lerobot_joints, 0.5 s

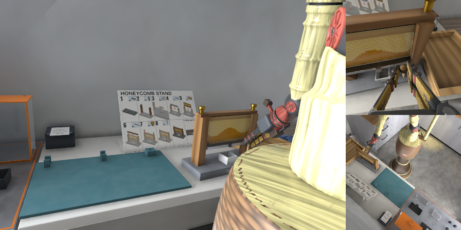R joints 65 19 54 93 130 35 15, 393 -496 973, 63 -33 -71, -45 -89 1, 22. Torso joints 390. Base. Camera 23 361 1272, 67 -70 -24, -71 -70 7
{"j1.pos": 65.2, "j2.pos": 18.9, "j3.pos": 53.7, "j4.pos": 92.6, "j5.pos": 130.0, "j6.pos": 34.6, "j7.pos": 15.1, "grip.pos": 17, "t1.pos": 390.0, "forward.pos": 0.0, "left.pos": 0.0, "turn_left.pos": 0.0}

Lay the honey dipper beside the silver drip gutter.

{"j1.pos": 65.1, "j2.pos": 20.4, "j3.pos": 54.7, "j4.pos": 91.1, "j5.pos": 131.2, "j6.pos": 35.2, "j7.pos": 13.6, "grip.pos": 16, "t1.pos": 390.0, "forward.pos": -0.1, "left.pos": 0.0, "turn_left.pos": 0.0}
